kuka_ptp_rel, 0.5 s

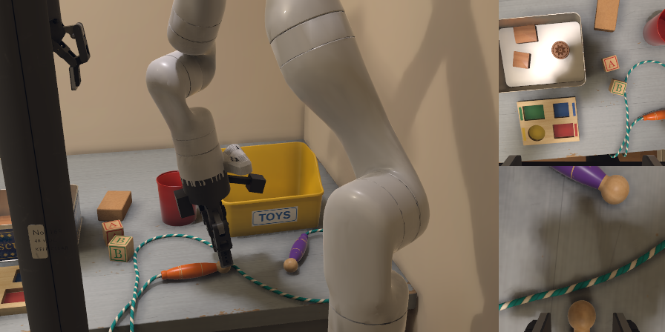R joints 39 31 6 118 11 36 57, 382 -165 51, 3 -17 -98, -98 -18 0, 48. L joints 10 21 -30 75 11 86 141, 447 106 329, 0 0 -100, 0 -100 0, 85. Camera -561 -141 589, 92 -7 -38, -8 -100 -1

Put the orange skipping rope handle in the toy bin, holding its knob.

R: PTP_REL {A1 0.07, A2 2.64, A3 0.17, A4 0.67, A5 0.42, A6 -3.27, A7 -0.74}
